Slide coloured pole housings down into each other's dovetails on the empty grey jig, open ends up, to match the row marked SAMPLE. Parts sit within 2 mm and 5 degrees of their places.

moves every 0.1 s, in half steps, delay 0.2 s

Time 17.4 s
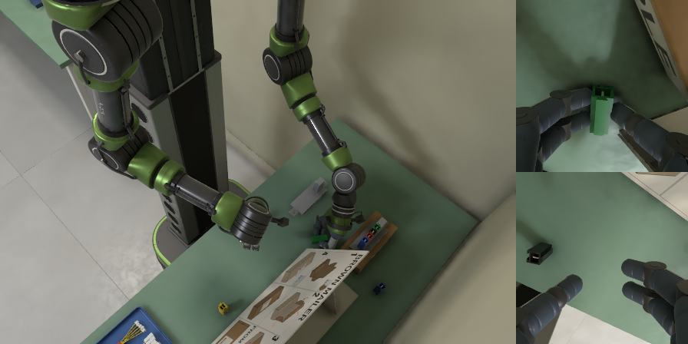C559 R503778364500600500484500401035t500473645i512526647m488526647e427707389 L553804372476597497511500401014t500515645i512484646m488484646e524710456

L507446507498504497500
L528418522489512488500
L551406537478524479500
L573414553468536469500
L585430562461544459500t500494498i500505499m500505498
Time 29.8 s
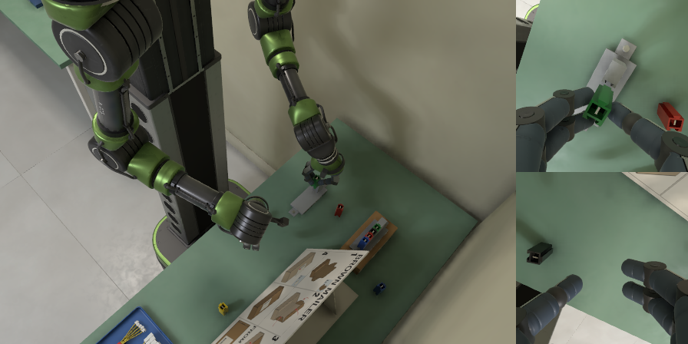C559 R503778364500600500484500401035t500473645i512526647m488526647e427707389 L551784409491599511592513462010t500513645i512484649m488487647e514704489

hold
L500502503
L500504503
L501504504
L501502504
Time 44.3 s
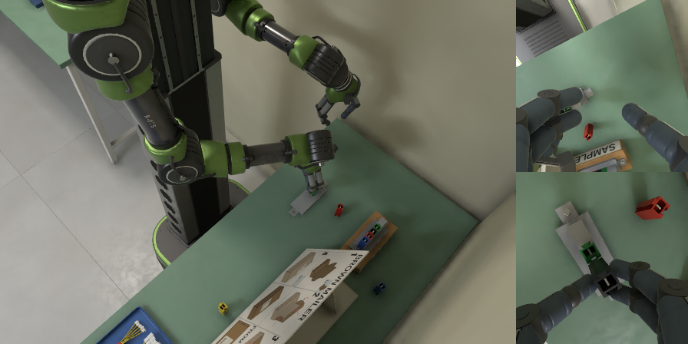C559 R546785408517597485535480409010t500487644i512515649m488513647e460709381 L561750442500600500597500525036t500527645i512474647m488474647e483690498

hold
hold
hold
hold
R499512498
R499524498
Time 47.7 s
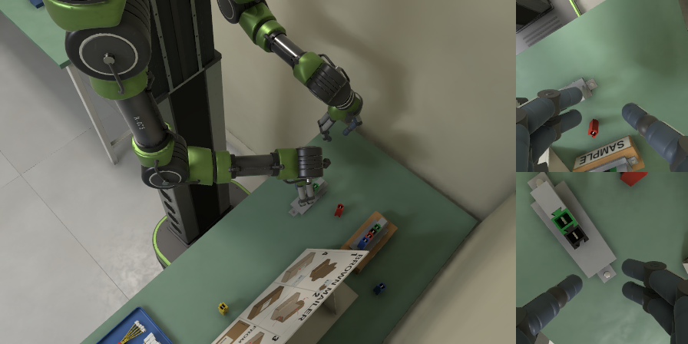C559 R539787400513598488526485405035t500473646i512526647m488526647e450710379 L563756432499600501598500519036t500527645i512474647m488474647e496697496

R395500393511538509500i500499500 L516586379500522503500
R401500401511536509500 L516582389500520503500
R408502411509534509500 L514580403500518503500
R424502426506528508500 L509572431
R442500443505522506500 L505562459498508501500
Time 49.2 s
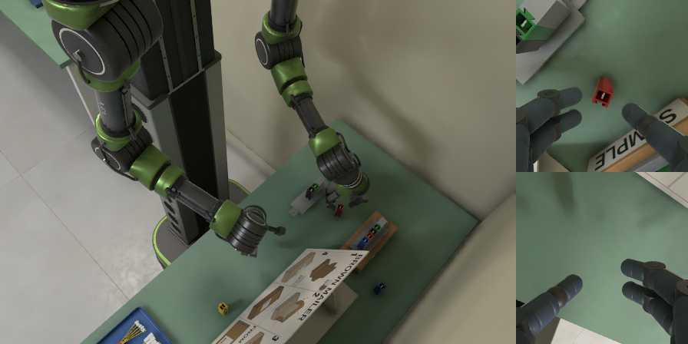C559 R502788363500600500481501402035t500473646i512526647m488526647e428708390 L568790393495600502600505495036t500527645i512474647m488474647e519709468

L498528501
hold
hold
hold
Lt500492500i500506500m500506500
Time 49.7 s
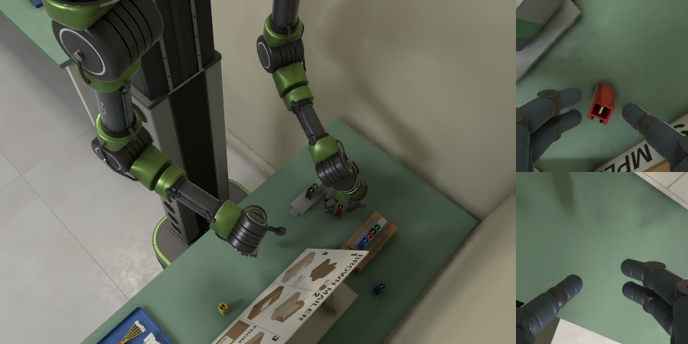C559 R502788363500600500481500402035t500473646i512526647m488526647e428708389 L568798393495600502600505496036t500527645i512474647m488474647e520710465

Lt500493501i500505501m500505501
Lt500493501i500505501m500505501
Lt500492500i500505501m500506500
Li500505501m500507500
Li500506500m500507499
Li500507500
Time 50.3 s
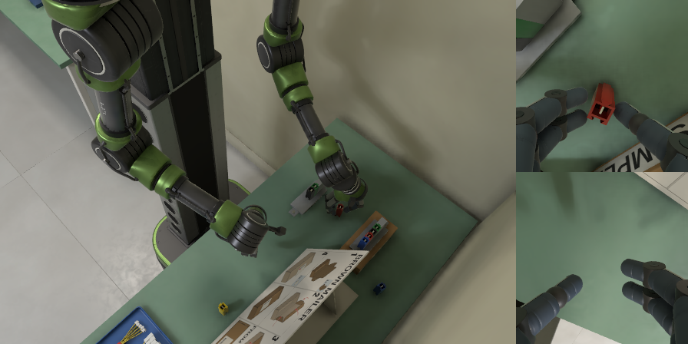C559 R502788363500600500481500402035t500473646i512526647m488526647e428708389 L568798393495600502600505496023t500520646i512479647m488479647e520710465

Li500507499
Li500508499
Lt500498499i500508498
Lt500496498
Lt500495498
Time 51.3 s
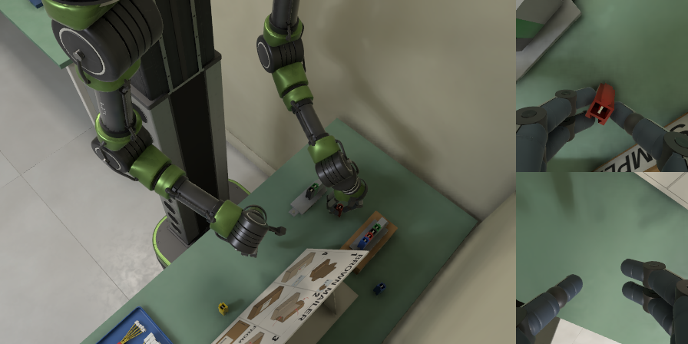C559 R502788363500600500481500402035t500473646i512526647m488526647e428708389 L568798393495600502600505496011t500514645i512486649m488487647e520710466

L411420537501538502500
L394424545501544502500
L397440545501544502500
L418472537502536503500
L444504526502524503500
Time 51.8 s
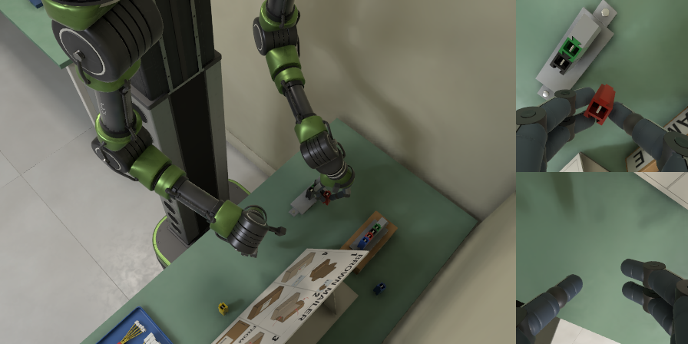C559 R502788363500600500481501402035t500473646i512526647m488526647e428708389 L555784398495600503597506477010t500514645i512485649m488487647e517707481

L469516512501514502500
L486512505
hold
hold
hold
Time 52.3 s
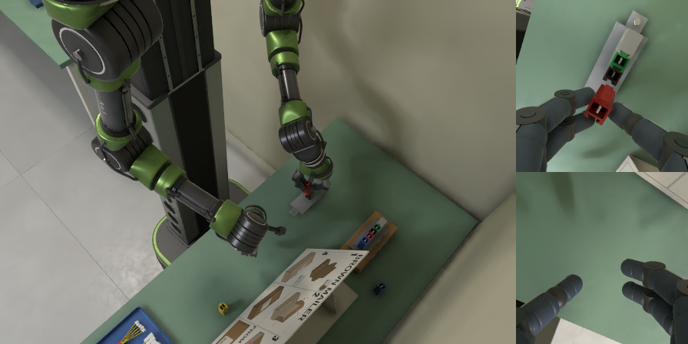C559 R502788363500600500481500402035t500473646i512526647m488526647e428708389 L543782403495600505591507460010t500514645i512485649m488487647e520704490

L502504499506498505500
L505508496510496510500
L505510494514496512500
L505510494513498511500
hold
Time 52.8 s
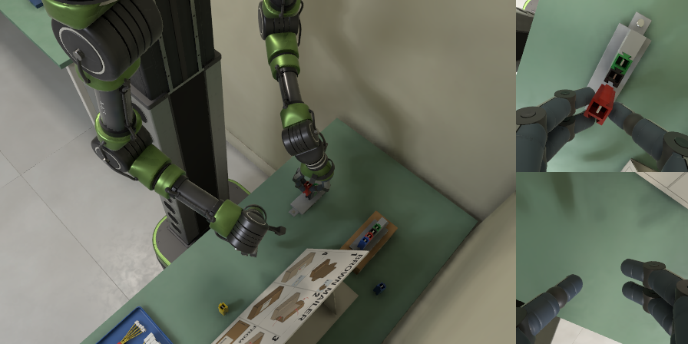C559 R502787363500600500481500402035t500473646i512526647m488526647e428708389 L543783403492599508591510461010t500514645i512485649m488487647e519705488

hold
L500500503501500502500
hold
hold
L500502500
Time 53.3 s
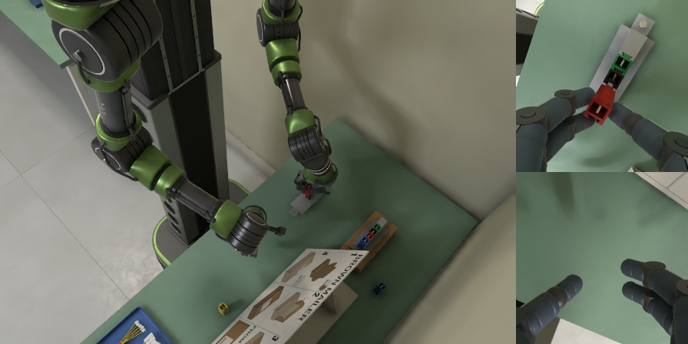C559 R502788363500600500481500402035t500473646i512526647m488526647e428708389 L544784403487598514591517462010t500514645i512485649m488487647e519706484

L500504500
L501504502
hold
L500504503
L500508503
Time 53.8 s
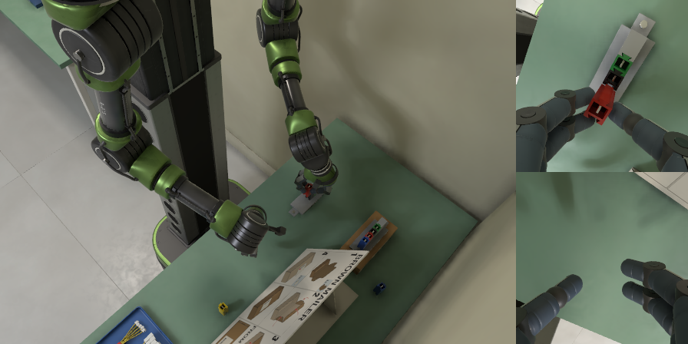C559 R502788363500600500481500402035t500473646i512526647m488526647e428708389 L544785403487598514591517462010t500514645i512485649m488487647e518706484

hold
hold
hold
L500512500500498500500
L498524501500496497500
L498534501
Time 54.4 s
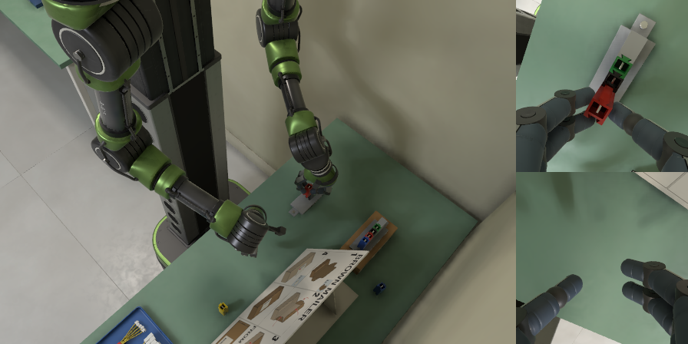C559 R502788363500600500481500402035t500473646i512526647m488526647e428708389 L544786403487598514591517462010t500514645i512485649m488487647e518706484

L498534501500500500500
L500534503500502500500
L500532503
L498526501500502500500
L498518501
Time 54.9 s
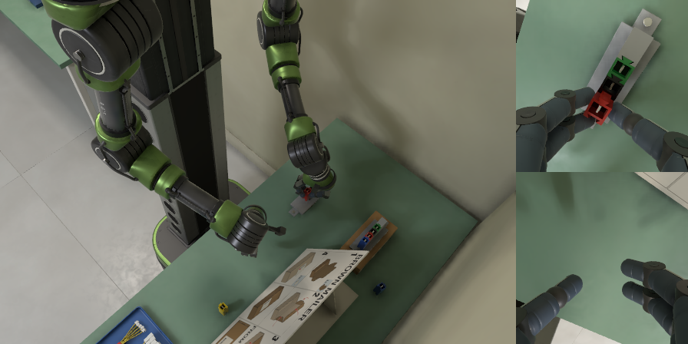C559 R502788363500600500481500402035t500473646i512526647m488526647e428708389 L544792403487598514591517463010t500513644i512485649m488487647e519707482

L498510501
hold
hold
Lt500501501i500506498
Li500502499
L498498501t500501500i500499500m500499500
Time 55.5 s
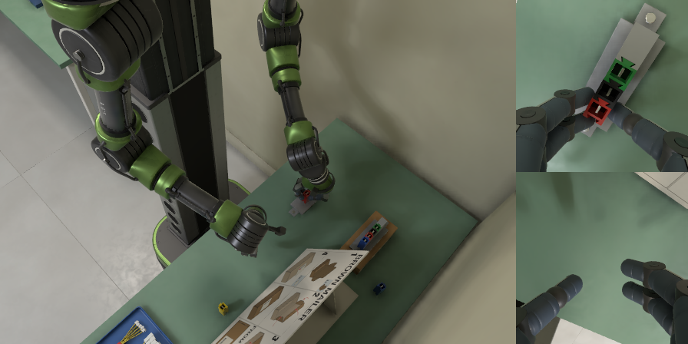C559 R502788363500600500481500402035t500473646i512526647m488526647e428708389 L544796403487598514591517463010t500513644i512485649m488487647e519707481

L497494500t500501499i500498500m500497500
L499480498t500503499i500497500m500496500
L500462500t500504500i500496500m500495500
L500452500t500511500i500488498m500489500
L498452501t500509501i500491498m500491500
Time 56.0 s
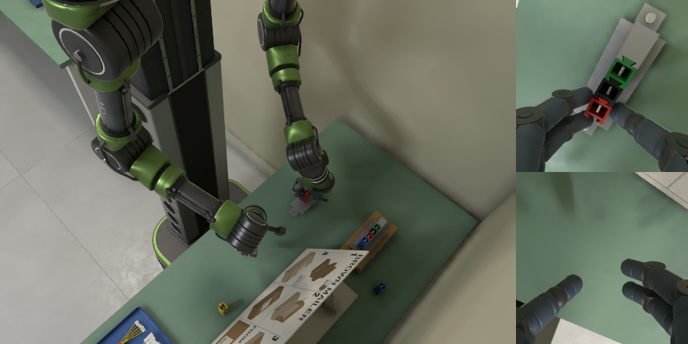C559 R502788363500600500481500402035t500473646i512526647m488526647e428708389 L544795403487598514591517462015t500516644i512483649m488485647e519707481

L498468501i500494498
Li500499499
Lt500501500
L500498500t500501500
hold
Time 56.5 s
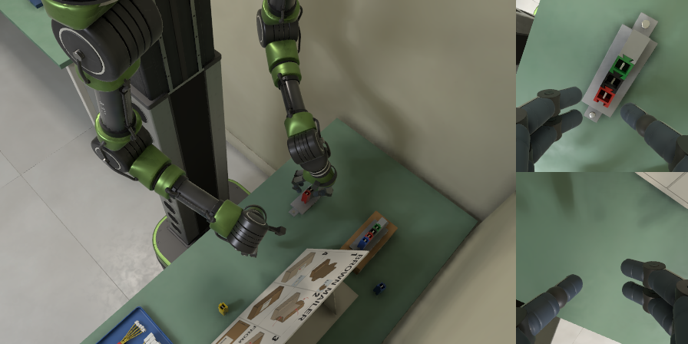C559 R502788363500600500481500402035t500473646i512526647m488526647e428708389 L544787403487598514591517463034t500526645i512474647m488475647e519706483

L502498496
L511492477497502500500
L525486452494504499500
L543476419491506501500
L556470397488506501500
L567466382487508502500
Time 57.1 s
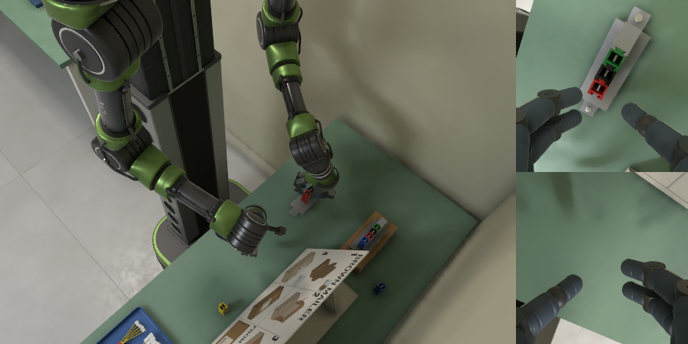C559 R502788363500600500481500402035t500473646i512526647m488526647e428708389 L545786401487598513591517462035t500527645i512474647m488475647e519707481

L571466379487508502500
L568470389487508502500
L561474404490508503500
L551482421491508501500
L548486430491506501500
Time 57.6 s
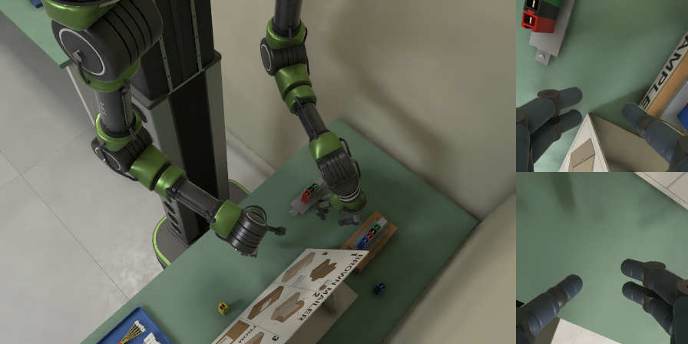C559 R502788363500600500481500402035t500473646i512526647m488526647e428708389 L560779375486599505588515455035t500527645i512474647m488475647e523710461

L552492428490506503500
L562496418490506503500
L574504404488506504500
L582514396488506504500
L581528397488506504500
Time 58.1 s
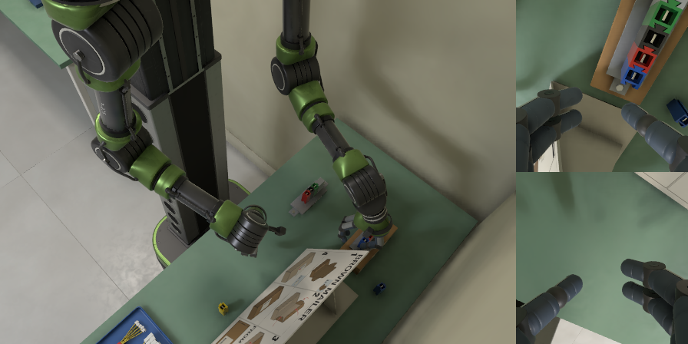C559 R502788363500600500481500402035t500473646i512526647m488526647e428708389 L572777357484599499585513449035t500527645i512474647m488474647e530709444

L570540409490506503500
L545550440492504503500
L520552470
L505540494
L498520501
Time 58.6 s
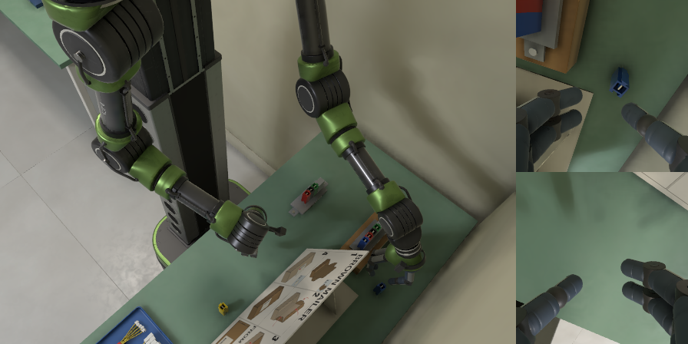C559 R502788363500600500481500402035t500473646i512526647m488526647e428708390 L588783337480598493582512445035t500527645i512474647m488474647e544701422

hold
hold
hold
L500502497499516498500
L501508492499528498500
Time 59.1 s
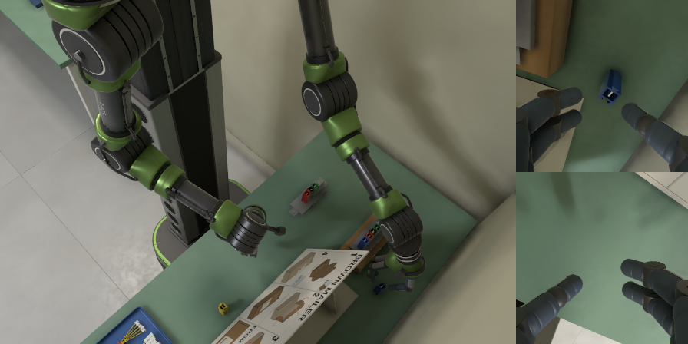C559 R502788363500600500481500402035t500473646i512526647m488526647e428708390 L589789335480598491582512444035t500527645i512474647m488474647e546699419

L503520490499530498500
L503532493499522498500
L500540500
L500538500
L498526501500502500500
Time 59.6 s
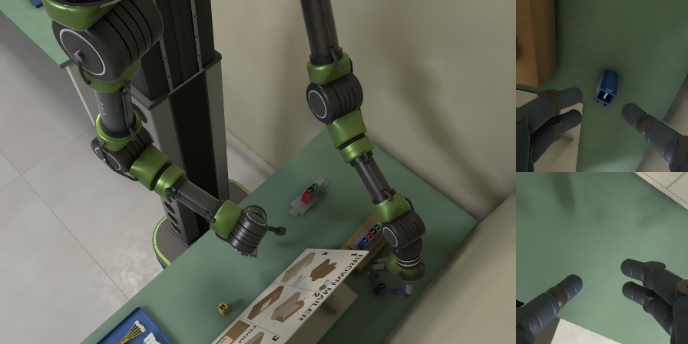C559 R502788363500600500481500402035t500473646i512526647m488526647e428708390 L590792333480598494573511432035t500527645i512474647m488474647e549696415

hold
hold
hold
hold
hold
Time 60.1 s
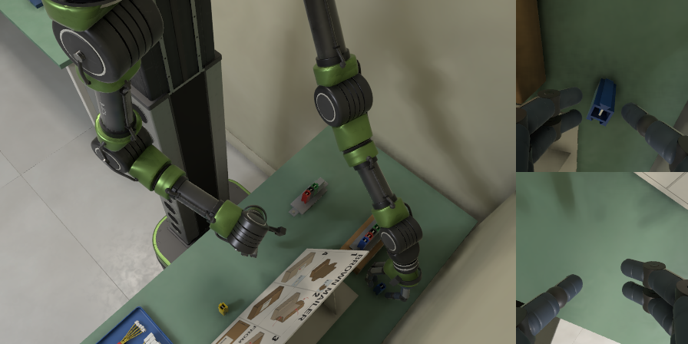C559 R502788363500600500481500402035t500473646i512526647m488526647e428708390 L590798333479598495571511431035t500527645i512474647m488474647e552693410

hold
L500496503
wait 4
Lt500493501i500505501m500505501
hold
Lt500492500m500505500
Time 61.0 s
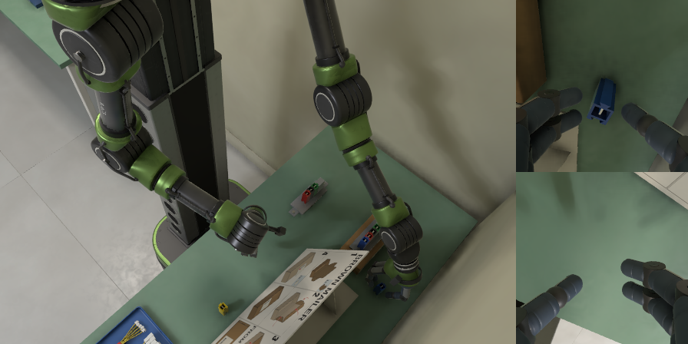C559 R502788363500600500481500402035t500473646i512526647m488526647e428708390 L590798333480598495571511431035t500527645i512474647m488474647e552693410

Lt500492499i500505501m500507500
Li500505500m500507499
Li500506500m500507499
Li500507499
Li500507499
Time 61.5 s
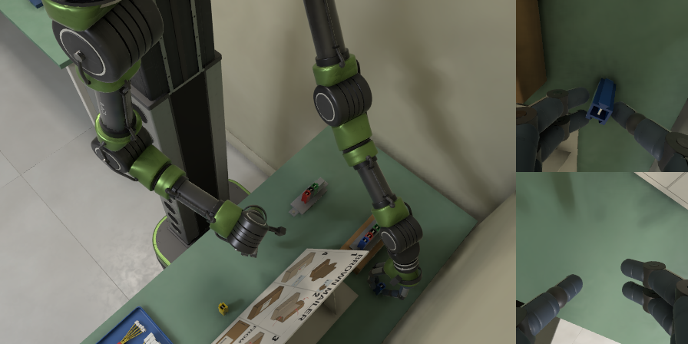C559 R502788363500600500481500402035t500473646i512526647m488526647e428708390 L590798333480598495571511431017t500516645i512481648m488483647e552693410

Li500507499m500501500
Lt500498500i500507499
Lt500496500i500507499
Lt500495500i500507499
Lt500493499
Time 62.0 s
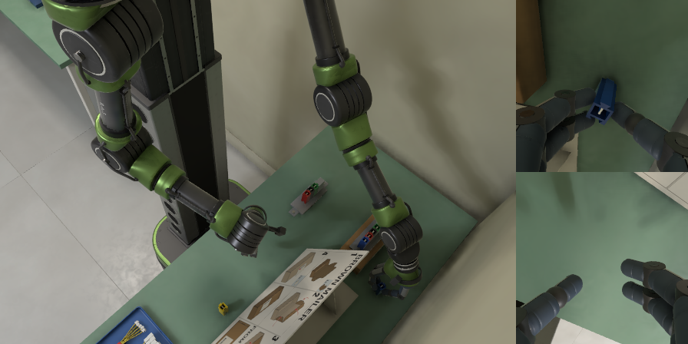C559 R502788363500600500481500402035t500473646i512526647m488526647e428708390 L590798333480598495571511431012t500516646i512486648m488487646e552693410

L497496502t500492497
L496474505
L491450511500498500500
L474430529498494501500
L453424551498492501500
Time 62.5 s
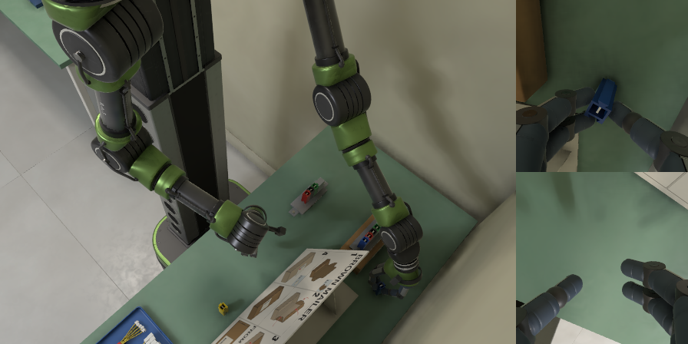C559 R502788363500600500481500402035t500473646i512526647m488526647e428708390 L590797333480598495571511431010t500514646i512485649m488487646e551694412

L434430573497488502500
L424438582496486501500
L419450589498486501500
L417458593498486501500
L416466598501484502500
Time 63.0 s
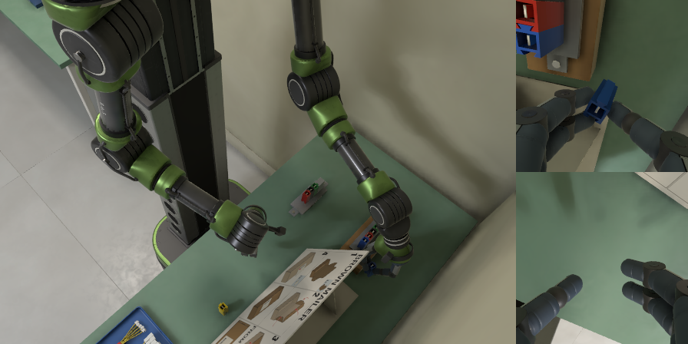C559 R502788363500600500481501402035t500473646i512526647m488526647e428708390 L580782344480598492576510435010t500513646i512485650m488487647e537706434

L413472608500484500500
L413478618503482500500
L414482627503482500500
L415488631504482499500
L416492633504484499500
